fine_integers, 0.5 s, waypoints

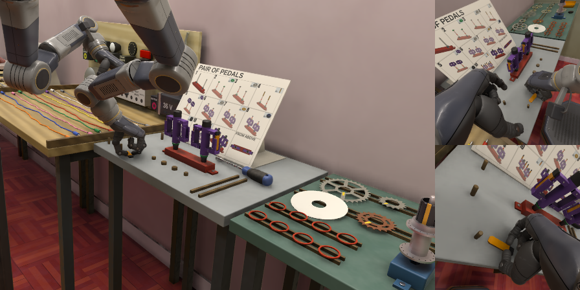R 354 127 -2, 1 0 -100, 94 -33 1, 3, tips 17 34 106, 19 58 108, 7 45 63, -10 42 56, -22 41 51. L 381 264 178, -33 -33 -89, -71 70 0, 49, tips 16 -3 124, 15 -90 125, 7 -43 74, -10 -40 66, -22 -39 59. Base. Camera -272 -741 390, 73 61 -30, 66 -74 9
35367,12674,-193,25569,18155,64,283,1716,3355,10633,1867,5806,10814,665,4470,6282,-993,4198,5618,-2161,4117,5086,38083,26401,17817,10342,-24768,2588,4851,1559,-323,12420,1451,-9038,12499,666,-4309,7430,-987,-4047,6592,-2151,-3905,5942,0,0,0

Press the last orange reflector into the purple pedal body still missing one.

35315,12627,-384,25548,18202,-3,419,1745,3147,10634,1850,5963,10792,667,4472,6273,-1006,4219,5603,-2083,4023,5140,38179,26507,17783,10367,-24824,2374,4783,1553,-313,12419,1454,-9057,12498,665,-4310,7440,-990,-4082,6637,-2154,-3920,5910,-9,4,2
